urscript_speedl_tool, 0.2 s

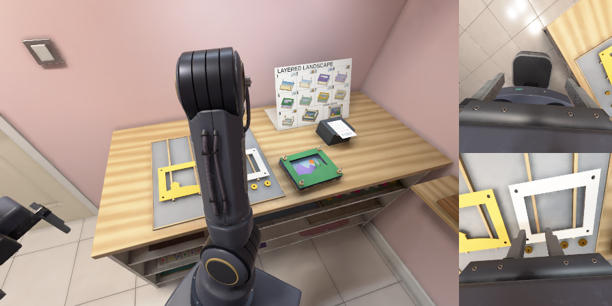R -3 578 513, 1 100 0, 98 -1 20, 34. L -362 401 105, 0 100 0, 43 0 90, 110. Base. Head -64 48. Camera 692, 0 74 67, 100 0 0

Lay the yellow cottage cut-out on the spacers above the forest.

speedl(in_tool([0.059, -0.217, 0.005, 0.03, 0.00, -0.15]), a=5) # right
rq_move(177) # right
speedl(in_tool([0.000, 0.000, 0.000, 0.00, 0.00, 0.00]), a=5) # left
rq_move(0) # left
set_base([0.000, 0.000, 0.00])
set_head([0.00, 0.00])
